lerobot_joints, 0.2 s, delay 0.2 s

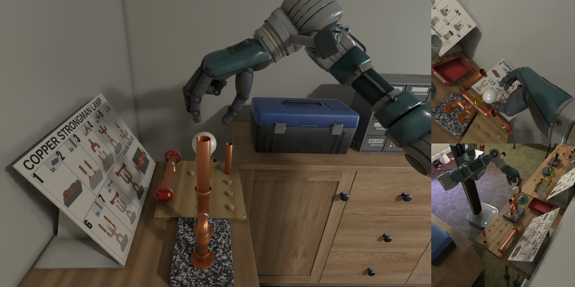R joints 139 51 -105 108 82 -75 49, 547 -163 1160, 24 -12 -96, 97 12 23, 38, tips 15 20 124, 23 73 126, 6 73 125, -10 40 66, -21 39 60. Torso joints 574. Base. Camera 592 259 1327, -11 -88 -46, -99 11 3
{"j1.pos": 138.8, "j2.pos": 50.6, "j3.pos": -105.5, "j4.pos": 107.9, "j5.pos": 82.4, "j6.pos": -75.3, "j7.pos": 48.8, "grip.pos": 40, "thumb_x.pos": 14.9, "thumb_y.pos": 20.1, "thumb_z.pos": 124.3, "index_x.pos": 23.0, "index_y.pos": 73.2, "index_z.pos": 125.7, "middle_x.pos": 5.8, "middle_y.pos": 73.0, "middle_z.pos": 125.0, "ring_x.pos": -9.8, "ring_y.pos": 40.1, "ring_z.pos": 66.0, "little_x.pos": -21.5, "little_y.pos": 39.1, "little_z.pos": 59.8, "t1.pos": 574.5, "forward.pos": 0.0, "left.pos": 0.0, "turn_left.pos": 0.0}

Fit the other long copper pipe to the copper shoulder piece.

{"j1.pos": 139.9, "j2.pos": 65.2, "j3.pos": -111.0, "j4.pos": 118.5, "j5.pos": 73.5, "j6.pos": -77.3, "j7.pos": 51.9, "grip.pos": 40, "thumb_x.pos": 15.0, "thumb_y.pos": 20.2, "thumb_z.pos": 124.3, "index_x.pos": 22.9, "index_y.pos": 73.3, "index_z.pos": 125.7, "middle_x.pos": 5.9, "middle_y.pos": 73.1, "middle_z.pos": 124.9, "ring_x.pos": -9.8, "ring_y.pos": 40.1, "ring_z.pos": 66.1, "little_x.pos": -21.3, "little_y.pos": 39.1, "little_z.pos": 59.8, "t1.pos": 574.4, "forward.pos": 0.0, "left.pos": 0.0, "turn_left.pos": 0.0}
